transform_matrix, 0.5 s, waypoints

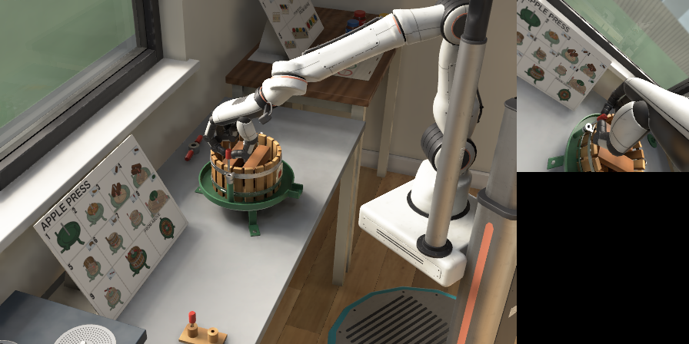R 402 464 225, 9 3 -100, 84 53 9, 2, tips 25 49 155, 26 82 157, 9 64 89, -14 61 79, -31 59 72. Base. Camera -811 1271 1148, 67 -50 -56, -60 -80 0
matrix: -0.533 0.841 0.087 0.402 0.846 0.533 0.031 0.464 -0.020 0.090 -0.996 0.225; gripper: 0.002; thumb: 0.025 0.049 0.155; index: 0.026 0.082 0.157; middle: 0.009 0.064 0.089; ring: -0.014 0.061 0.079; little: -0.031 0.059 0.072
base: 0.000 0.000 0.000

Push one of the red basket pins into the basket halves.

matrix: -0.534 0.842 0.083 0.400 0.845 0.535 0.013 0.463 -0.033 0.077 -0.996 0.206; gripper: 0.000; thumb: 0.026 0.054 0.153; index: 0.027 0.077 0.154; ring: -0.014 0.062 0.079; little: -0.030 0.059 0.072
